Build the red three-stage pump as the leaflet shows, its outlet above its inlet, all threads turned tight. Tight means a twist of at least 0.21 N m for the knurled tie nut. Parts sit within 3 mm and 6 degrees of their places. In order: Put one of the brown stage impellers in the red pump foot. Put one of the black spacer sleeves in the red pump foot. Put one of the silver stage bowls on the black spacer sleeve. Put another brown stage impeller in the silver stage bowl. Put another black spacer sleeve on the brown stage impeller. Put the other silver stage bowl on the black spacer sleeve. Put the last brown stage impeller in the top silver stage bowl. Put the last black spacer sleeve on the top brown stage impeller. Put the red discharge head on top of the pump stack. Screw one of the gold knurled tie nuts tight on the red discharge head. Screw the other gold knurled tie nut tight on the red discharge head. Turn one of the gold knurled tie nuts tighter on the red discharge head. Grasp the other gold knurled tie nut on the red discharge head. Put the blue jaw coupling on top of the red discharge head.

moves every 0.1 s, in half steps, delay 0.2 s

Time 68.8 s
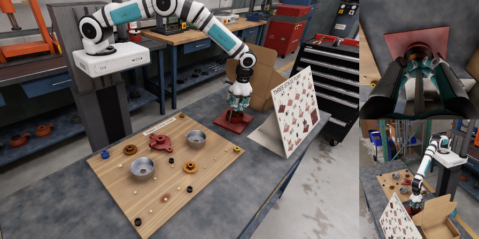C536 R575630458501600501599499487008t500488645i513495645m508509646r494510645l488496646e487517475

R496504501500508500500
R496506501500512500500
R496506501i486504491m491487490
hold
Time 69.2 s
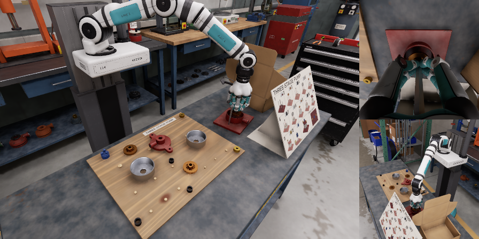C536 R575630459501600501600499497008t500487645i513495645m507509645r493509645l488495646e487517475

hold
R498504498500484500500
R499502496500472500500
R502502498
R502502500498506500500
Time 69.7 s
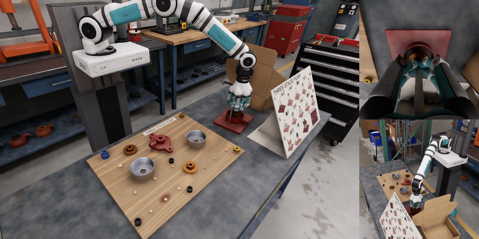C536 R575630459501600501600499501008t500487645i513495645m507509645r492509645l488495646e487517475

R500502502500538500500
R499502504500556500500m492488491l515507490
R497502505500522500500
R495502507500478500500
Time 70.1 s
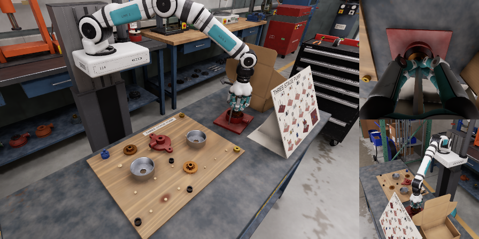C536 R575630459500600500600500495008t500487645i512495645m507509645r492508645l487495646e487518475

R493500506500454500500m490489491r509488491l516504490
R490500502500454500500
R490502500502496500500
R491502496502542500500
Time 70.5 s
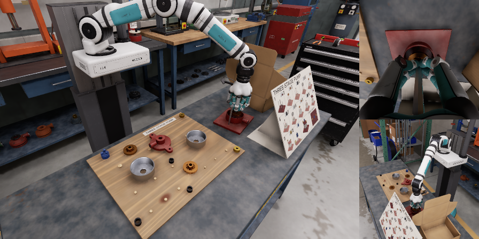C536 R575630459500600500600500501008t500487645i512495645m507509645r492509645l487495646e487517475

R493502495500548500500m493486491r511488490l516506489
R495502495500528502500
R499502496500482502500m490487490l516504490
R500502498500448500500
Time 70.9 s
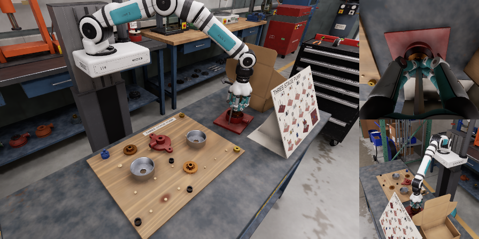C536 R575630459501600500599499486008t500488645i513495645m508509645r493510645l488496645e487516475

R498502500500472500500
R496504501500510500500
R496504501500518500500
R496506501
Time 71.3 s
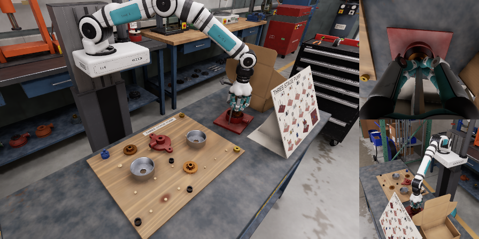C536 R575630459500600500600500503008t500487645i513496645m507509645r492509645l488495645e487517475

hold
hold
R496504499500492500500
R498502498500484500500
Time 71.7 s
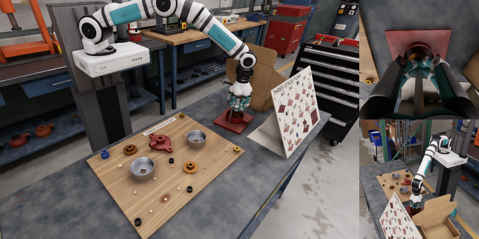C536 R575630459500600500600500495008t500487645i513495645m507509645r493509645l488495645e487517475

hold
R498502500500504500500
R498502502500520500500
R498502502500528500500
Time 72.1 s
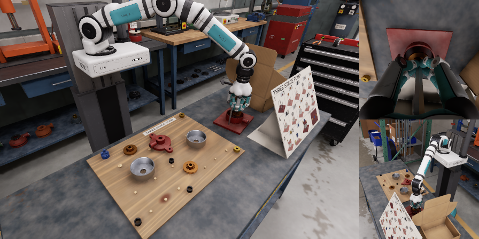C536 R575630459500600500600500502008t500487645i513495645m507509645r493509645l488495645e487517475

R497502503500512500500
R495502503500490500500
R495502503500476500500
R494502501500476500500
